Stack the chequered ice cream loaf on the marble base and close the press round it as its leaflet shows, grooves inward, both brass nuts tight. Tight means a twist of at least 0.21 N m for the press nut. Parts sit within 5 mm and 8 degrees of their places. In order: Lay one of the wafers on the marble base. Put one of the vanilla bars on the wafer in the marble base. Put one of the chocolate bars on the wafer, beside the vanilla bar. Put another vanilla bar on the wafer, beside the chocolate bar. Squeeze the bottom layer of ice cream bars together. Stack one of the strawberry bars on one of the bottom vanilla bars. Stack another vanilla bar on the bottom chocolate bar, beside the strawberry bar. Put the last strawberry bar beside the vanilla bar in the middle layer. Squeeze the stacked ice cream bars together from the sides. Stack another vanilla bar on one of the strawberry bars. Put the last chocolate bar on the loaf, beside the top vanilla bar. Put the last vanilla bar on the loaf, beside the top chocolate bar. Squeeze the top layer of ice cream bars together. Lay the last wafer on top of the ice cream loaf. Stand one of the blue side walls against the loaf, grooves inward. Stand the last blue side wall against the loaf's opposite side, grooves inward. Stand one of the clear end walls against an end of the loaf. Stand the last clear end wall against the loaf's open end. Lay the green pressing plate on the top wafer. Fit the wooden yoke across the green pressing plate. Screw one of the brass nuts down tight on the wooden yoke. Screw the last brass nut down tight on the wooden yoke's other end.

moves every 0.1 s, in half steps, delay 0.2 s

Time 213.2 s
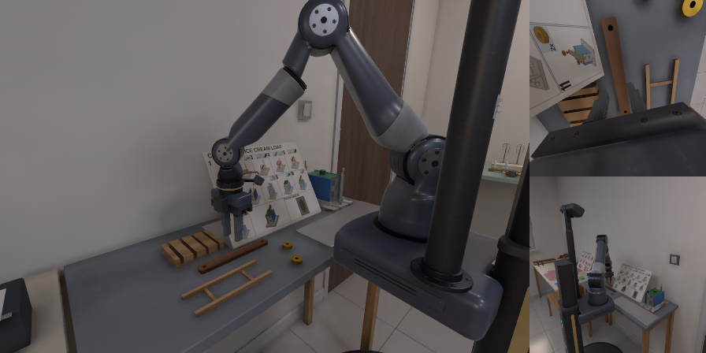C515 R479583397500600500571500430043e532458393

R494504489
R499502496498502500500
hold
hold
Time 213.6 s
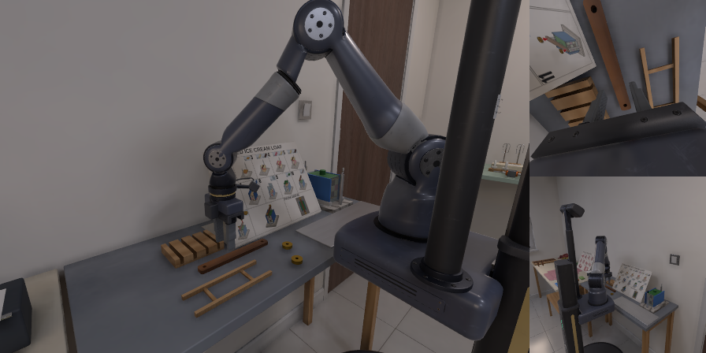C515 R477584394500600500566500425043e530460391

hold
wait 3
R504498503
hold
hold
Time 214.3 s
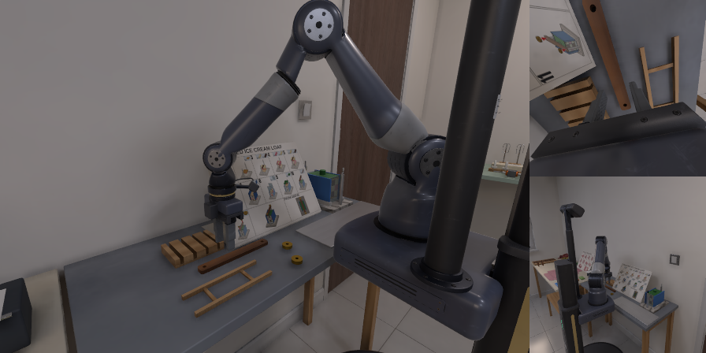C515 R477584394500600500566499425043e530460391

hold
R502508500502500500492
R502520500
R502532500
R502538500
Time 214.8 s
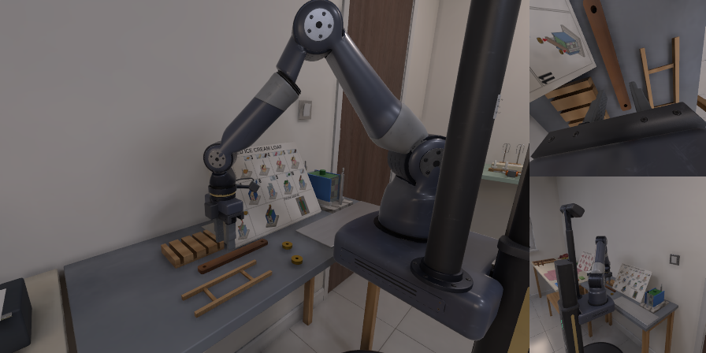C515 R477586394500600500566500425035e529461391

R502534500
R504528501
R502518500
R502510500500500502464
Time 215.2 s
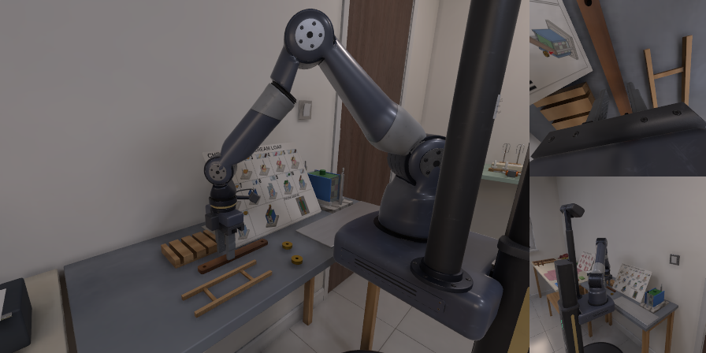C515 R477593394500600500566500425035e525465391

hold
hold
hold
hold
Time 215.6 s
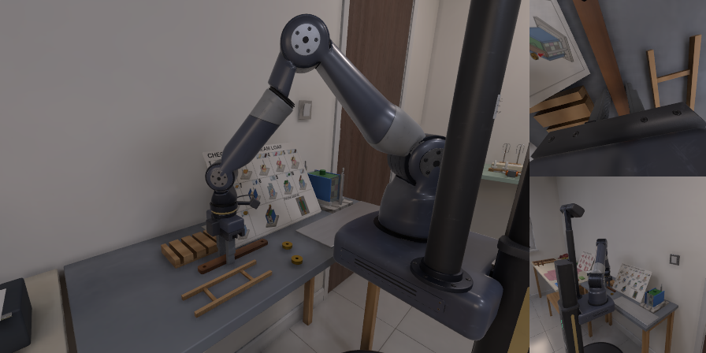C515 R477595394500600500566500425025e524466391

hold
R504484503500498500500
R509466508500496500500
R524444524500490500500
R539428543500484498500
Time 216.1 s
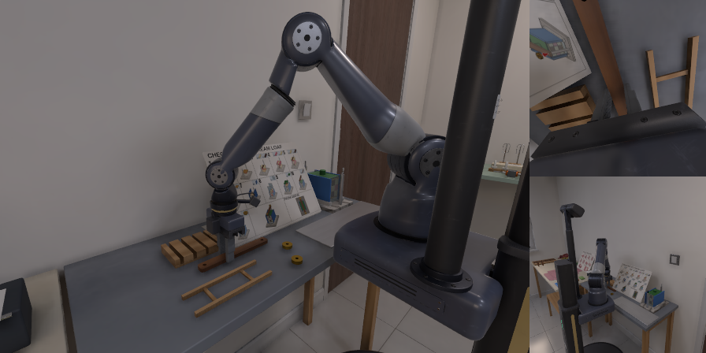C515 R478592395499600500567501426024e527464392

R549412555500478500500
R557404560500474500500
R558402563500474498500
R558404563500474498500
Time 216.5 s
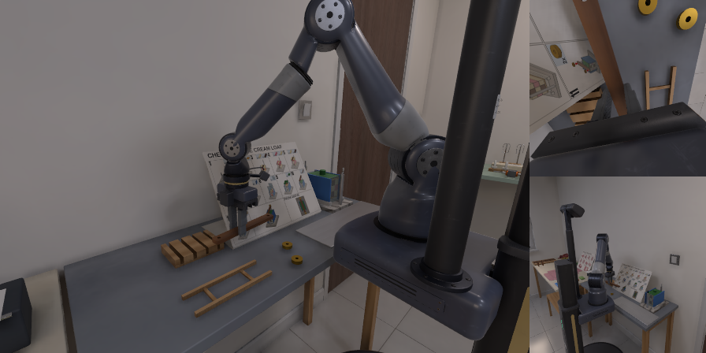C515 R488574406499600500578501438024e542450397

R556404562500474498500
R558404563500474498500
R560406565500474498500
R561410569500472498500
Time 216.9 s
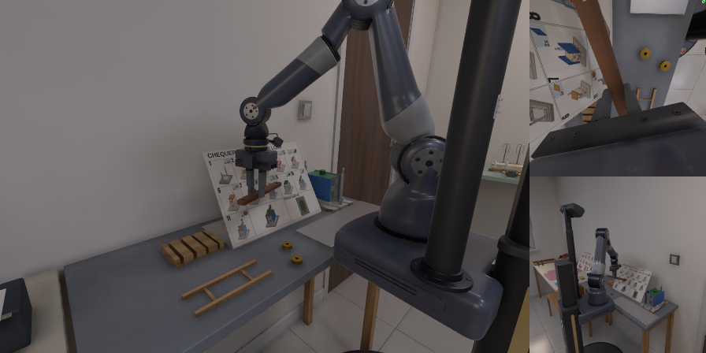C515 R502550421499600500590501456024e563440398

R566416574500470498500
R570426579500468500500
R575436584500466500500
R578448588500464498500
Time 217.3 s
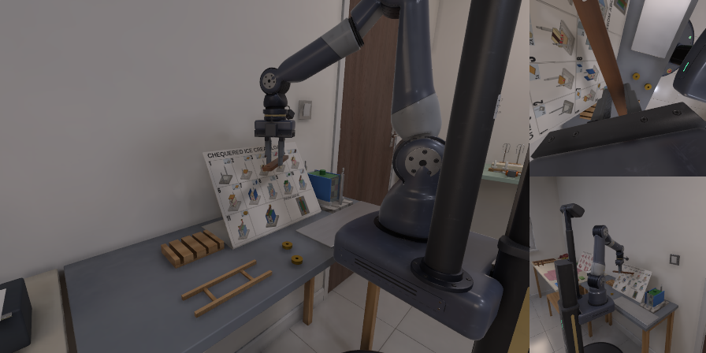C515 R514535436499600500597501475024e579436397

R582460593500462498500
R583472595502462498500
R585482596502460498500
R587492598500460498500
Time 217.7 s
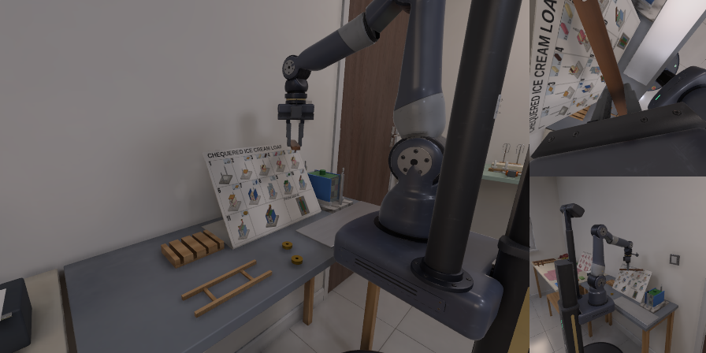C515 R532526455499600500600501503024e585435397

R586502600500460498500
R584512600502460500500
R583524595502462500500
R582538593500462498500
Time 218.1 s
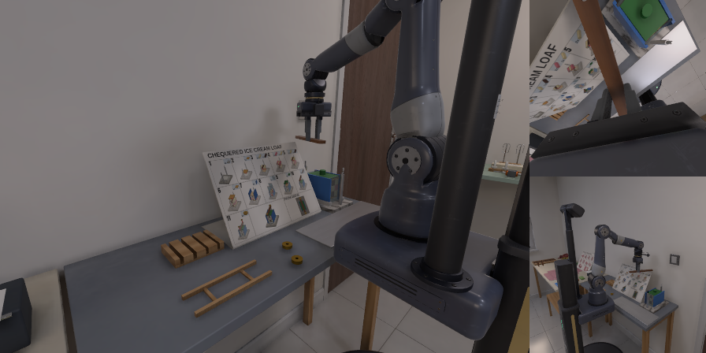C515 R553526479499600500593501536024e585436405

R576554588500464498500
R568564579502468498500
R556566564502474500500
R543562548502480500500
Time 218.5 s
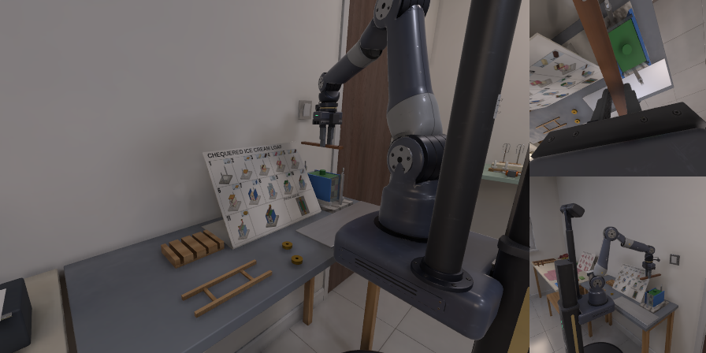C515 R568538496500600500581500558024e585441421

R532556536502486498500
R522546524500490498500
R513532516500494500500
R509520510
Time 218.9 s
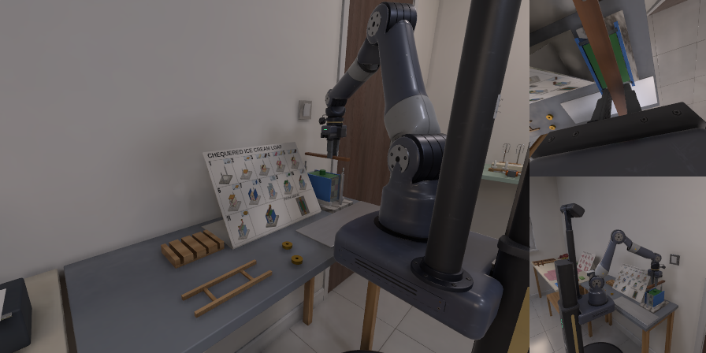C515 R575549503500600500575500566024e586446432

hold
hold
hold
hold
